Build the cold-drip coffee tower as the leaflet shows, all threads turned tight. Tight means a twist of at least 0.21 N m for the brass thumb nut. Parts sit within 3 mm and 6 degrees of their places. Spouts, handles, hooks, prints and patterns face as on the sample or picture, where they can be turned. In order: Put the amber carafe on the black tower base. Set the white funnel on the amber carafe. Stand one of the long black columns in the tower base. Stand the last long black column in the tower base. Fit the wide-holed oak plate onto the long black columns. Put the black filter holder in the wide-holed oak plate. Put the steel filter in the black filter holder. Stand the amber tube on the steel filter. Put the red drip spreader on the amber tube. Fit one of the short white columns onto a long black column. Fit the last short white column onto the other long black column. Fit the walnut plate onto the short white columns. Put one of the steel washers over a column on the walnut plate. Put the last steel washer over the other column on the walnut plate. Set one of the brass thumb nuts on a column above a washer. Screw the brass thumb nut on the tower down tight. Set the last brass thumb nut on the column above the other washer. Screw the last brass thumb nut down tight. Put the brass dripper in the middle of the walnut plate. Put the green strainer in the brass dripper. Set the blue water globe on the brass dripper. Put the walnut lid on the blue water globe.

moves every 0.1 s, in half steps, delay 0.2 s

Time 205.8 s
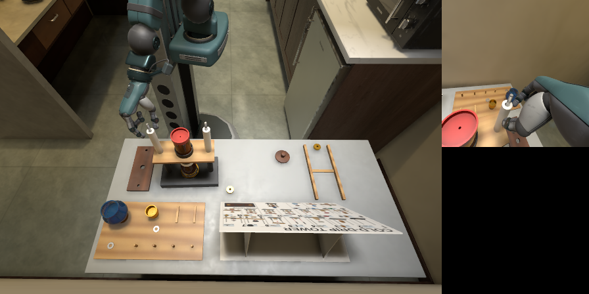C558 R447626342526592472429499430018t516524624i515570625m507544567e471515437

Rm500500502
Rm500500502
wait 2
R501480499
R503460497
R503444497
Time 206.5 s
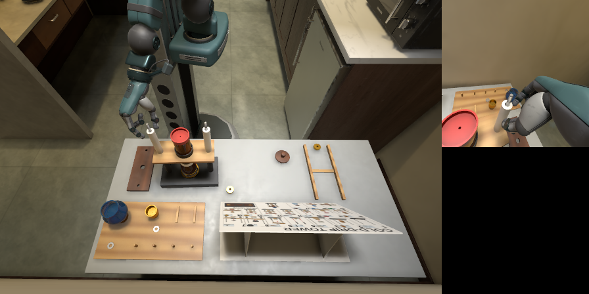C558 R447626342526592472429499430019t515523624i515571626m507543574e471515437

R501442501
R501448507
R504460516
R508472531
R511484545500502500500
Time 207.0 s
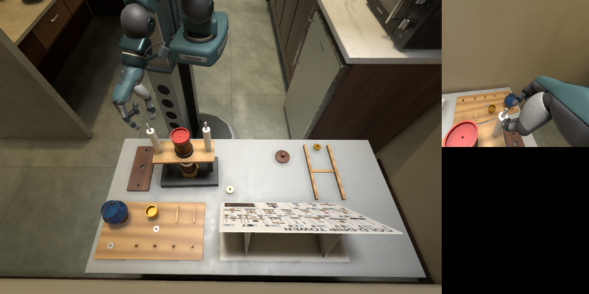C558 R447613342526592472429499430019t515523624i515571626m507543574e474513446

R512506555
R515526555
R514536545
R511534531
R507520516
